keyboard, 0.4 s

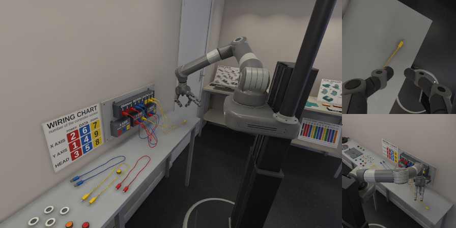R 128 510 1328, 13 96 24, 99 -11 -10, 20, tips 0 -23 176, 30 124 158, 0 20 178, -30 124 157. Base. Camera 1523, 2 41 91, 100 -6 0

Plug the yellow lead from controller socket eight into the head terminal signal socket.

> d29 f59 w51 k9 e24 j8
